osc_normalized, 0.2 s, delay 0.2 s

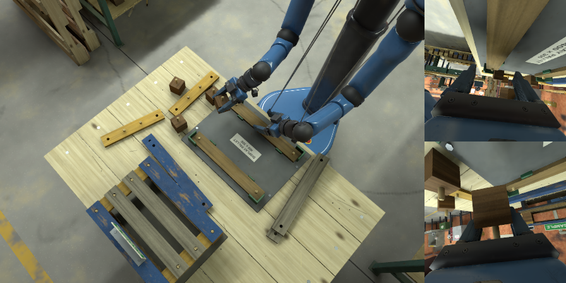R 638 -102 139, 75 -22 -62, 29 96 0, 57. L 516 58 78, 11 -75 -65, 99 14 0, 81. Base. Camera 1069 422 1328, -23 -31 -92, -80 60 0

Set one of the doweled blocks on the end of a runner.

[0.281, 0.071, -0.051, 0.006, -0.005, 0.202, -0.01, 0.000, 0.000, 0.000, 0.000, 0.000, 0.000, -0.73, 0.000, 0.000, 0.000]
